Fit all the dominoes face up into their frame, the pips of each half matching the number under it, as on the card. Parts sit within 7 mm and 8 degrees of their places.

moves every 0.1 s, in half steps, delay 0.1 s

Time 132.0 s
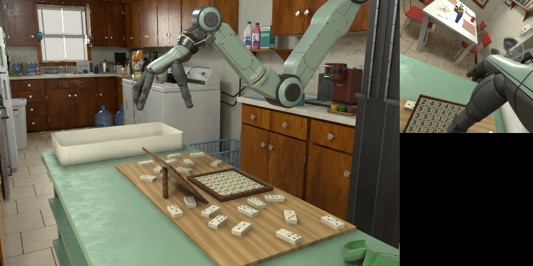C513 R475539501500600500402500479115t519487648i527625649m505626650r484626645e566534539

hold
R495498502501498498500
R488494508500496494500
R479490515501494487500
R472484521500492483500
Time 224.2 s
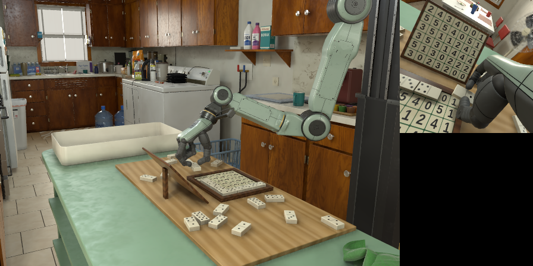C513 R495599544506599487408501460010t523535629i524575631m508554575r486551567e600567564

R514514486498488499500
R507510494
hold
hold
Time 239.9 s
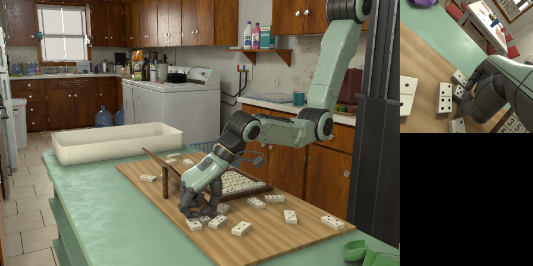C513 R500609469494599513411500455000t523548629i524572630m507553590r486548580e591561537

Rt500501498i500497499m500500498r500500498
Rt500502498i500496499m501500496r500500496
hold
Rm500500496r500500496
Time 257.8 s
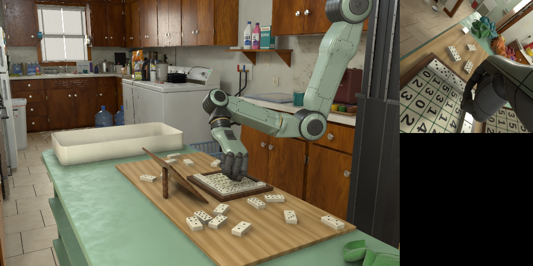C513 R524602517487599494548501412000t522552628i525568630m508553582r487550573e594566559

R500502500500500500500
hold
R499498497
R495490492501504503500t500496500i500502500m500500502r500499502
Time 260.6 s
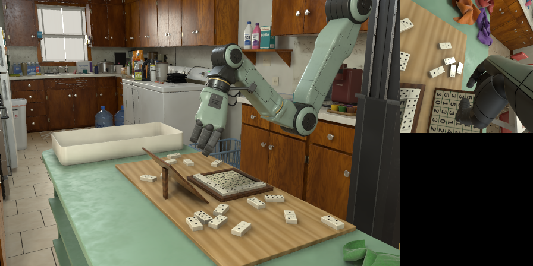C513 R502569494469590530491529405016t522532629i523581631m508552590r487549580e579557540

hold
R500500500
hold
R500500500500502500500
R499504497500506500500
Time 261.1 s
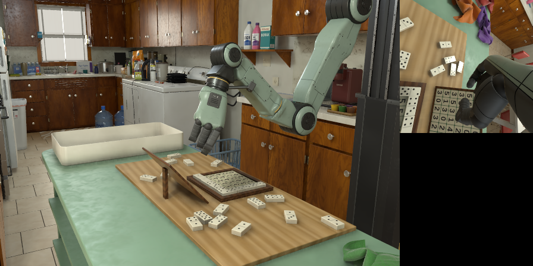C513 R502569494470590531491529405016t522532629i523581631m508552590r487549580e578557540

R497508492500510500500
R495512490499516502500
R494516487499524502500
R495520485501528503500
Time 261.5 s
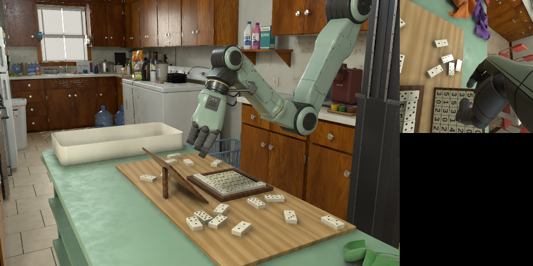C513 R501571493473590534481529406016t522532629i523581631m508552590r487549580e579557539

R495522481500532504500
R495524479500536504500
R496524481501536503500
R497524480503536503500
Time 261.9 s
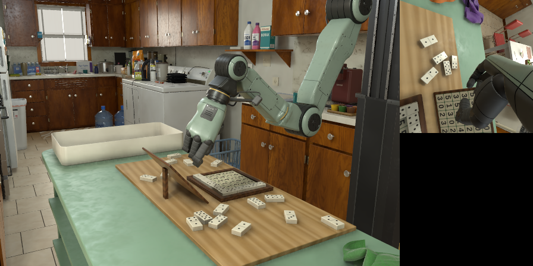C513 R501576489481589540456529415016t522532629i523581631m508552590r487549580e581557536

R497524480503536503500
R497524480503534503500
R498524478503534503500
R497522480503536503500
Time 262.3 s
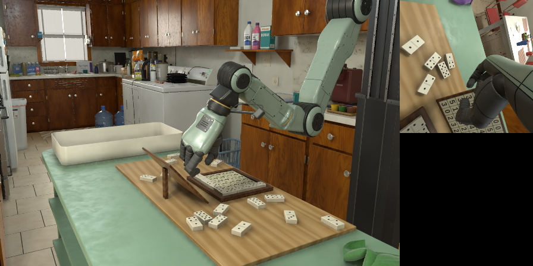C513 R500582485492588547434531431016t522532629i523581631m508552590r487549580e582556532

R499522480503536503500
R499524480503536503500
R499524480503536503500
R499526480504534501500
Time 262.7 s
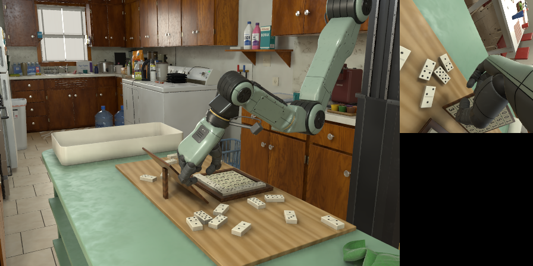C513 R501587480504587550417531454016t522532629i523581631m508552590r487549580e581553526

R496526481504534501500
R496526481504536501500
R496526481502536501500
R496528483502536501500
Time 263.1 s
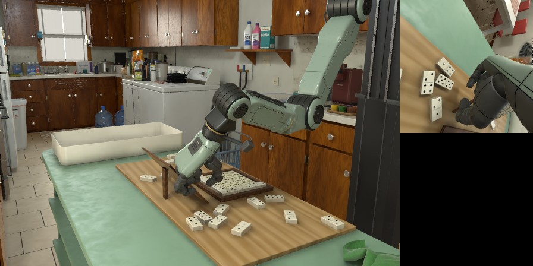C513 R501593476518585549407531479016t522532629i523581631m508552590r487549580e577548519

R495528485502536501500
R493528484502534501500
R492528486500530500500
R495530492499522502500
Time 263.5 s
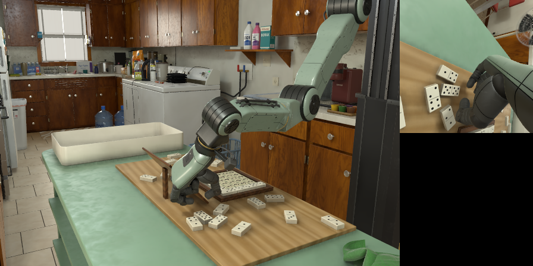C513 R500600472531584544405531506016t522532629i523581631m508552590r487549580e571540512

R498532495499514502500
R499534497
R499530497
R503518493
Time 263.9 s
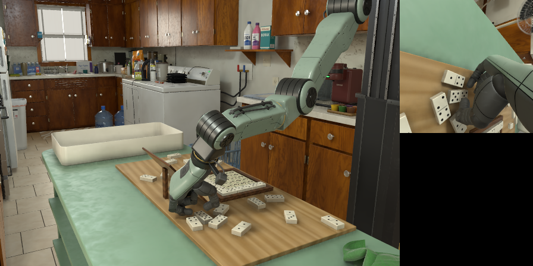C513 R499607471534584542406531515016t522532629i523581631m508552590r487549580e568535508

R506504485
R507498483
R507500483
hold
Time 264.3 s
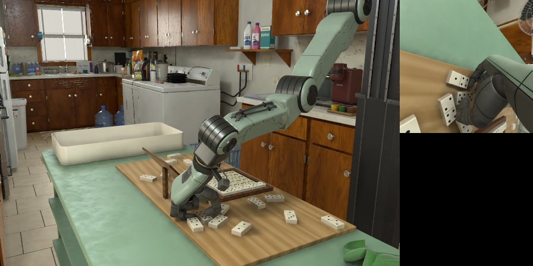C513 R501608468534585541406531514016t522532629i523581631m508552590r487549580e567533506

R501500498
hold
hold
R503500493
R506500485
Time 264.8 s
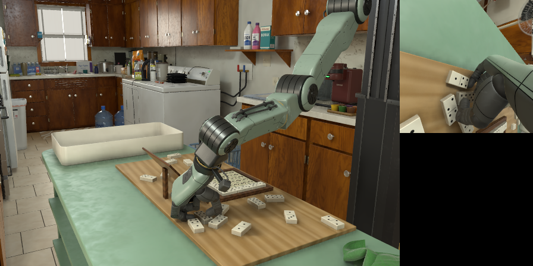C513 R501608467534585541406531514016t522532629i523581631m508552590r487549580e567532505

R507498481
R507500481
R507500483
R505498482
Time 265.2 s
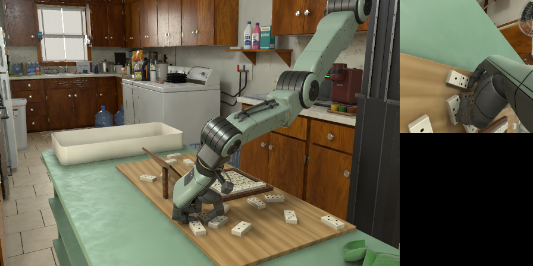C513 R502609464534585541406531514016t522532629i523581631m508552590r487549580e567529502

R505500482
R506500485
hold
R499498502
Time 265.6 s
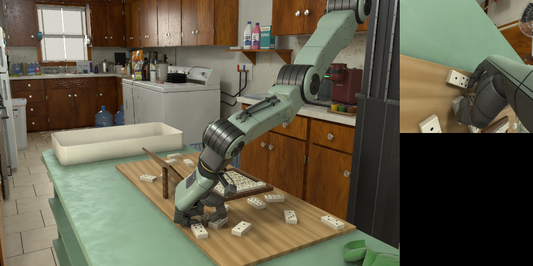C513 R503608460534585541406531514016t522532629i523581631m508552590r487549580e566524499

R498488506
R498478506
R499474504
R499474502497498501500
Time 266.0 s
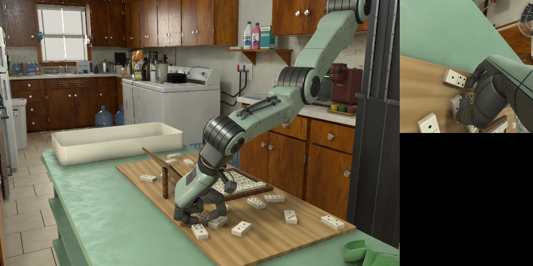C513 R503606461534585541406531514016t522532629i523581631m508552590r487549580e567527500

R500484504492492503500
R500492511490486505500
R501496515486482508500
R499496514484480509500
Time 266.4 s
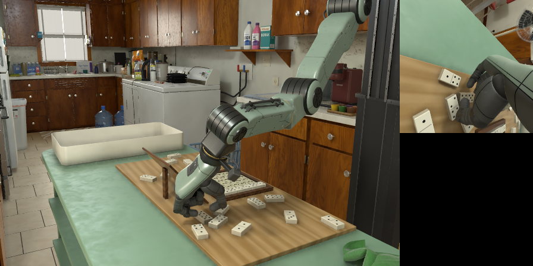C513 R503602461529588539404529507016t522532629i523581631m508552590r487549580e571536506

R501498515482478508500
R498498516479476509500
R497500518477474508500
R499500519476476508500
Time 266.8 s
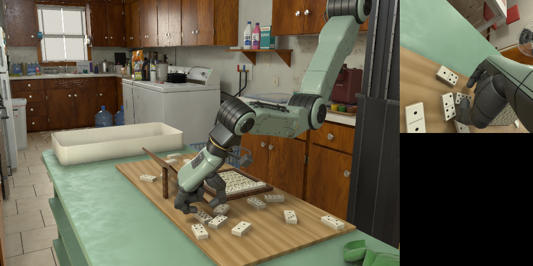C513 R502602464517594529403521486016t522532629i523581631m508552590r487549580e579549518

R499500519474476505500
R497502518474476505500
R497502518477478504500
R498504516479482505500
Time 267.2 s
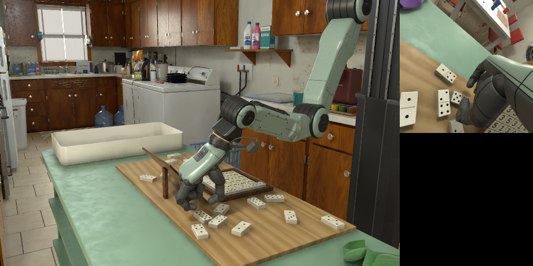C513 R501602468508599513407512465016t522532629i523581631m508552590r487549580e586558532

R497504514480484503500
R498502512482486502500
R496502509487490501500
R499504508491492501500
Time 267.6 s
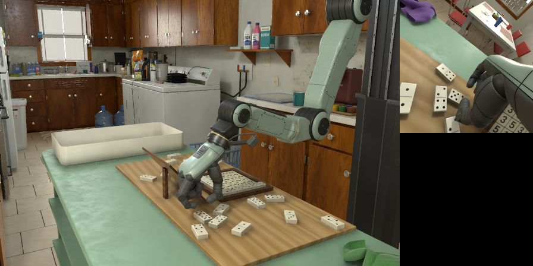C513 R500602470504600499413503452016t522532629i523581631m508552590r487549580e590562540

R499502504494496500500
hold
hold
R503516497
